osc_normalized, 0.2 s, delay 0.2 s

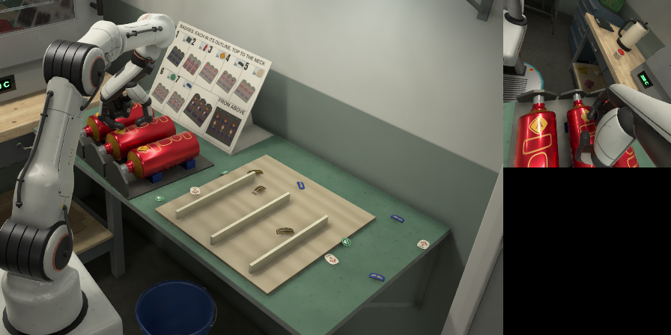R 473 410 107, 19 -14 -97, -79 57 -23, 16, tips 24 40 154, 24 93 157, 9 62 105, -14 57 93, -30 55 85. Base. Camera -172 -921 949, 53 65 -55, 80 -60 7

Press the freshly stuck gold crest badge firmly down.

[0.000, -0.002, 0.008, 0.000, 0.000, 0.000, 0.76, 0.000, 0.000, 0.000, 0.000, 0.000, 0.000, 0.000, 0.000, 0.000, 0.000, 0.000, 0.000, 0.000, 0.000, 0.000, 0.000, 0.000, 0.000]
